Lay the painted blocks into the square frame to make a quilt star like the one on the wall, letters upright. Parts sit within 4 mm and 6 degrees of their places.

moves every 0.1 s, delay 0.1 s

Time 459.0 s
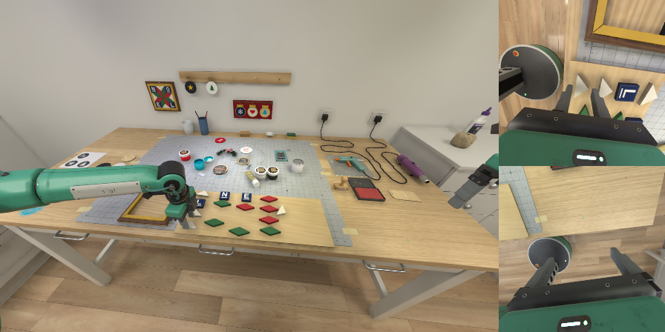C537 R634577311499600499600500495110e660559231 L445633340500600500516500599037e361559303

hold
hold
L498500499
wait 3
L500504499
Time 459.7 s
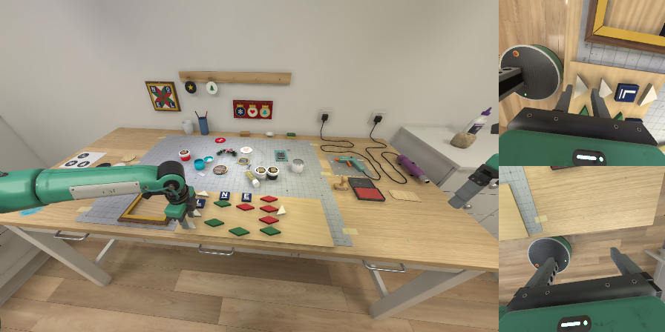C537 R634577311499600499600500495110e660559231 L444633340500600500516500599037e361559303

L500508499
L500509499
L500508499
Le502499502
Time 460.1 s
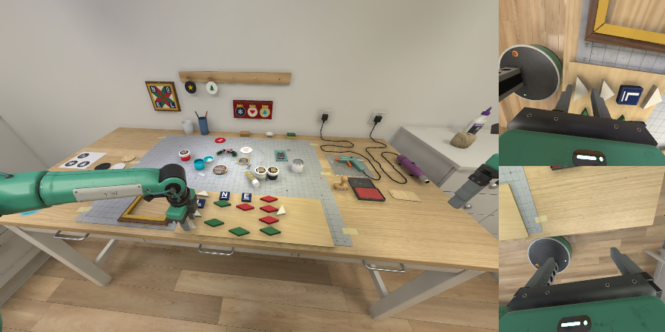C537 R634577311499600499600500495110e660559231 L445636339500600500516501599037e361561303

hold
L499499500
hold
L499499499500500500487
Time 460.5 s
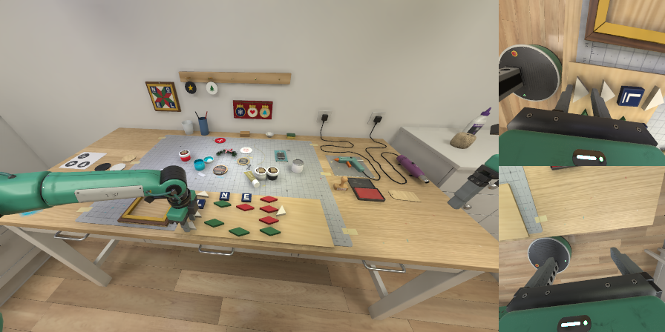C537 R634578311500600499600500495110e660559230 L445637340500600500516500599037e361560304

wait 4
L499500499500500500495
hold
hold
L500494499
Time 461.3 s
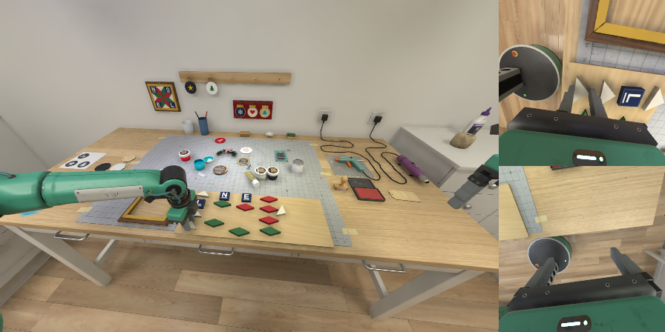C537 R634578311499600499600500495110e660559231 L445637340499600499516501599028e361560304

L499487499
L498479500500498500500
L497476501500495500500
L493478505500487500500
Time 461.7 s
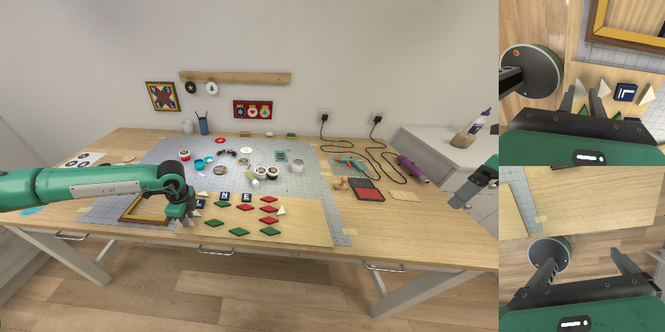C537 R634578311500600499600500495110e660559231 L444630340499600500512500599028e361557302

L489484509500477500500
L484491514500467500500e496494495
L480497518500460500500
L478500519501456500500
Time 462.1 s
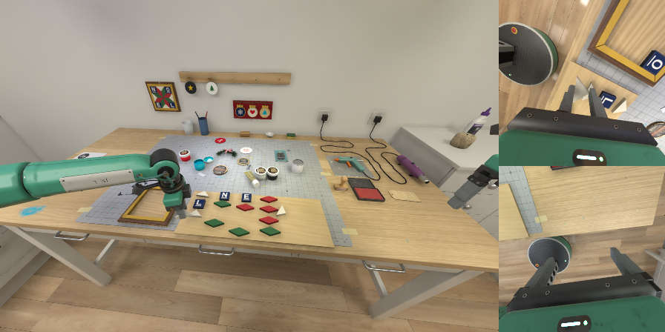C537 R634578311499600499600500495110e660559230 L438625346499600499467501594028e358556300

L478500519501455500500
L478499519501455500500
L478499519500455500500e499499498
L478499520500454500500e499499499
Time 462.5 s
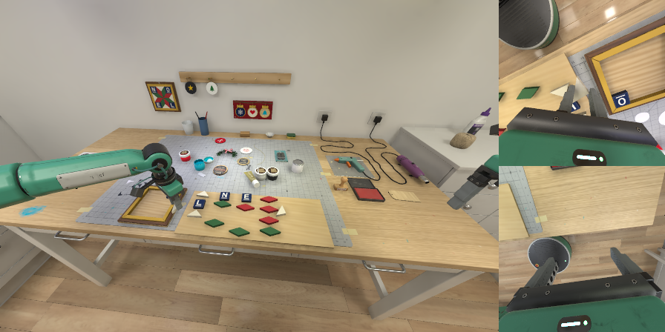C537 R634578311500600499600500495110e661559231 L429625355499600499415500552028e357556298

L479499520501454500500e499501499
L478500519501454500500e500500500
L478500518500455500500
L478498519500455500500
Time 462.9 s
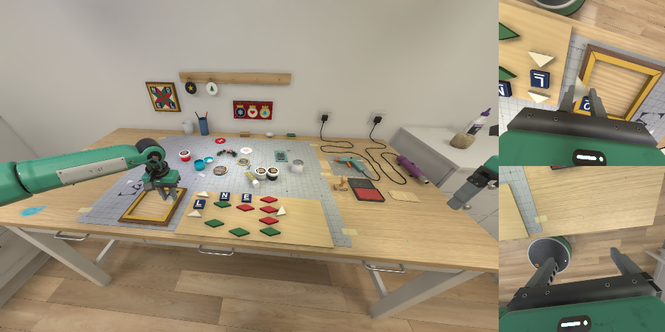C537 R634578311500600499600500495110e661559230 L419626365500600499403500477028e356557297

L478499519500455500500
L478501520501455500500e504499505
L478504520501454500500
L479506519500455500500
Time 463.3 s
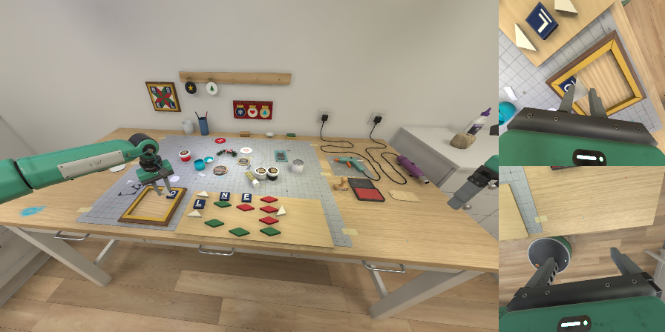C537 R634578311500600499600500495110e661559230 L410626373500600500432500426028e357557298

L480509517500457500500
L483510514500464501500
L486510511500472500500
L492507507501483500500
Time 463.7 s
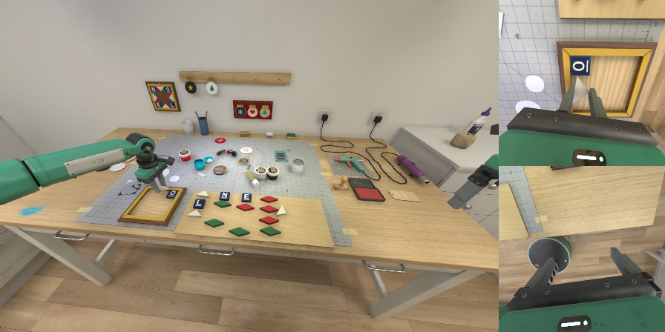C537 R634578311500600499600500495110e661559230 L403631380500600499480499402028e358559300

L496504503501492500500
L498502500500497500500
hold
hold
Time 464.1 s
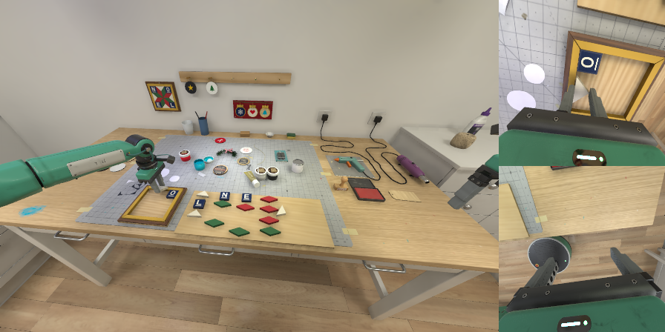C537 R634578311500600499600500495110e661559230 L402632381500600499488499401028e358560300

hold
hold
hold
L501499499
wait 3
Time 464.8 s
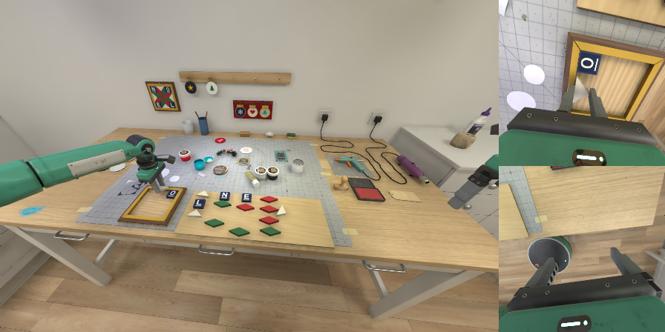C537 R634578311500600499600500495110e661559230 L402632381500600499488499401028e359560300

L500503498
L500507498500500501500
L499508499
L499506500
L500504500
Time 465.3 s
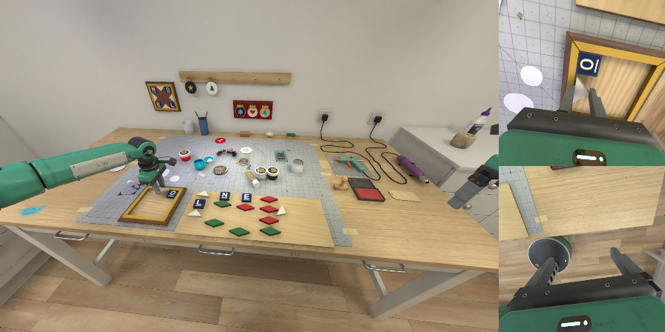C537 R634578311500600499600500495110e661559230 L402635381499600499488499401028e359561301

L501502500
L501500500e502498504
Le502498503
L500499500
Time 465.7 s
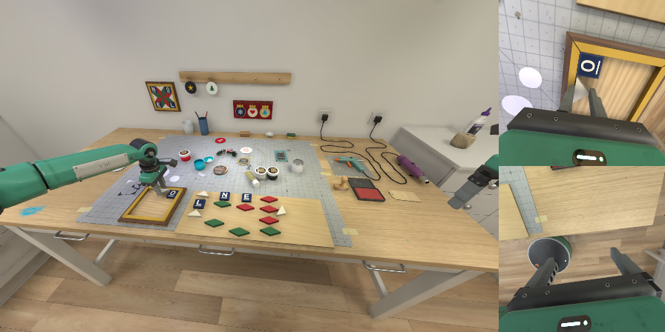C537 R634578311500600499600500495110e661559230 L403637381499600499488499401028e359561301

hold
hold
hold
L500499499500500500510
L500499499500500500508
